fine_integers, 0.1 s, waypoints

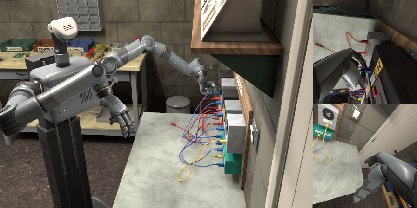R 500 -52 342, 0 0 -100, 100 0 0, 96, tips 17 -13 122, 29 106 123, 6 107 125, -18 107 121. L 447 713 201, 97 -22 -6, 11 18 98, 0, tips 13 -35 106, 25 -58 110, 6 -45 63, -14 -43 56. Base. Camera 1383 -764 1002, -62 64 -45, 73 68 -3
49951,-5166,34241,22212,22217,42,9600,1685,-1271,12193,2906,10597,12349,560,10700,12461,-1797,10680,12108,44710,71331,20107,12258,11912,8675,0,1315,-3546,10649,2490,-5789,11003,560,-4505,6348,-1358,-4309,5645,0,0,0

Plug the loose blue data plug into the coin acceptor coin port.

50164,-4951,34157,22214,22214,-2,9600,1682,-1267,12195,2905,10593,12350,560,10697,12462,-1797,10676,12109,45451,72136,20183,12239,11933,8670,0,2066,-5495,9596,2286,-3742,9570,560,-4504,6315,-1361,-4321,5637,17,0,-11
